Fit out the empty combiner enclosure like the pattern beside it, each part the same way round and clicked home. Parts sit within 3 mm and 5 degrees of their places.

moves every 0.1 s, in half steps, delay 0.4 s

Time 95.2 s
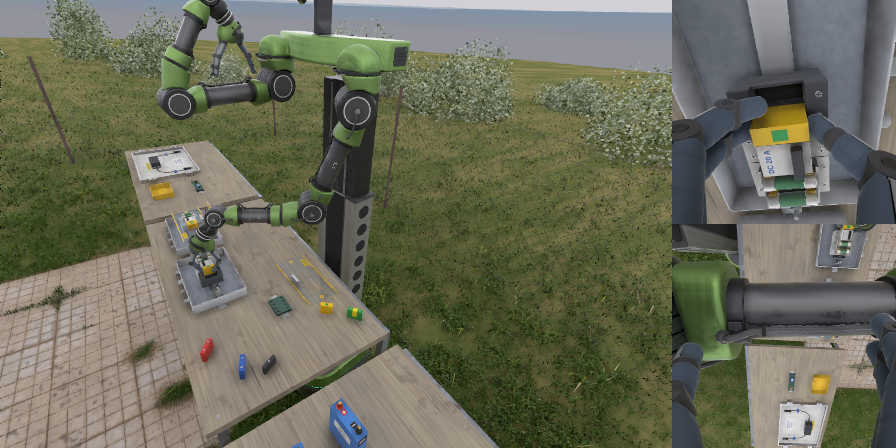C533 R410543565500600500425500434126t500425646i512574647m488574647e368564532 L382711491501600501406502466034t500526646i512479646m488470647e484645503

Lt500495499m500507499
L504500501t500499500m500502500
L506498502t500501500i500498501m500499500
Lt500503500i500497501m500498500
Lt500503500i500495501m500497500
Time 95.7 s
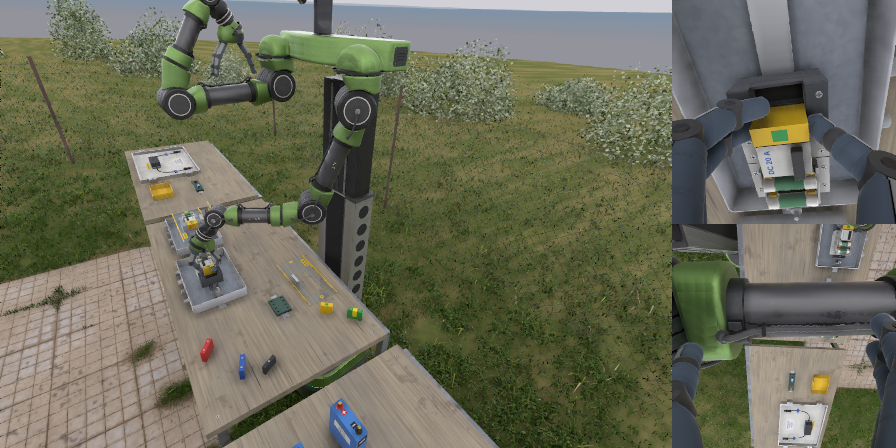C533 R410543565500600500425500434126t500425646i512574647m488574647e368564532 L382711491501600501406502466033t500525645i512481645m488470647e484645503

L503490502t500505500i500494500m500496500
L502480501t500509500i500489501m500494500
L502470501t500507500i500490501m500497500
L506466502i500492501m500499500
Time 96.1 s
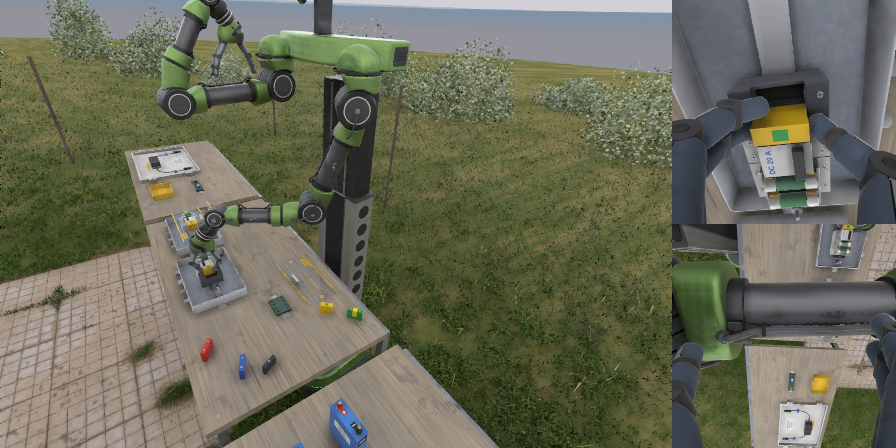C533 R410543565500600500425500434126t500425646i512574647m488574647e368564532 L383711491501600501406502466037t500528646i512479645m488468647e485645503

L520472510499498502500t500501500m500501500
L534478518
L547490524499496502500i500498500
L547496524
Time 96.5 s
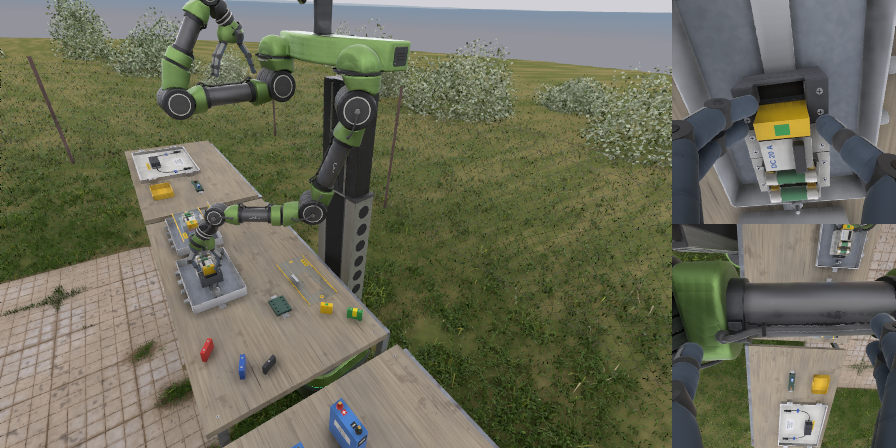C533 R410543565500600500425500434126t500425646i512574647m488574647e368564532 L383708491501600501406502466052t500536646i512469646m488464647e485645503

L534500518499498502500i500499500
hold
hold
hold
